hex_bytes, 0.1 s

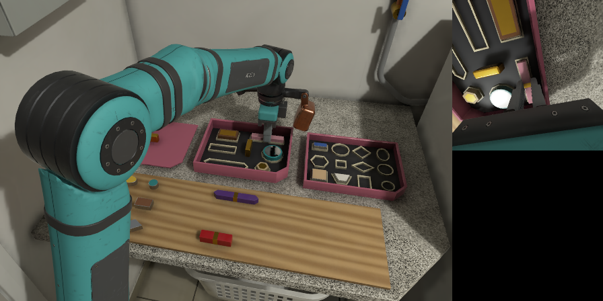R 104 648 768, 0 100 0, 21 0 98, 15. Camera 678, -2 68 74, 100 2 0

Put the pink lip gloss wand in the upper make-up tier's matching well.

800800800800800800BA5
